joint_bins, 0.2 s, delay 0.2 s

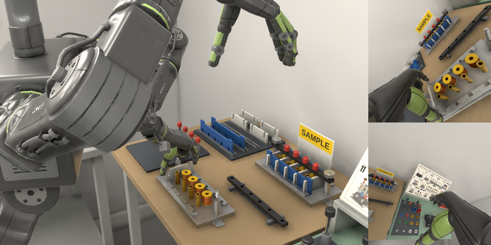R joints 132 51 -82 103 -84 101 -127, 425 -221 1334, 0 0 -100, 100 0 0, 96, tips 15 -12 123, 21 106 124, 4 106 125, -13 107 122, -28 104 102. L joints 89 27 -122 137 45 -106 134, 332 159 909, -3 22 -98, -93 -36 -5, 61, tips 14 5 125, 16 -96 125, 6 -45 65, -10 -42 57, -22 -41 52. Torso joints 466. Base. Camera 251 -884 1542, 8 90 -43, 99 -11 -3

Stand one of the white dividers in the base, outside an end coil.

128 128 128 128 128 128 128 255 128 128 128 128 128 128 128 128 128 128 128 128 128 128 128 128 129 129 127 129 130 126 123 128 128 128 128 128 128 128 128 128 128 128 128 128 128 128 128 128 128 128
